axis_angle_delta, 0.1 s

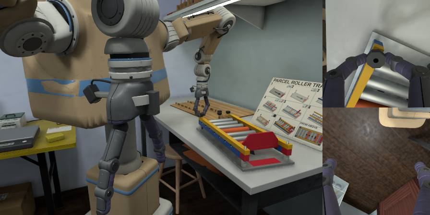R 270 -276 245, 0 0 -100, 0 100 0, 126, tips 0 -74 146, 0 74 147. L 76 584 97, -1 1 -100, 39 92 0, 24, tips 0 20 146, 0 -20 146. Base. Camera 455 -520 428, -48 84 -24, 87 49 -3

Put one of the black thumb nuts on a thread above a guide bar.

right position: 0.0 0.0 0.0; index: 0.0 0.0 0.0
left position: -0.1 0.0 -0.1; rotation: 0.00 0.00 -1.00 28.0; gripper: 0.9; thumb: 0.0 -1.1 -0.4; index: 0.0 1.5 -0.5
base: 0.0 0.0 0.0
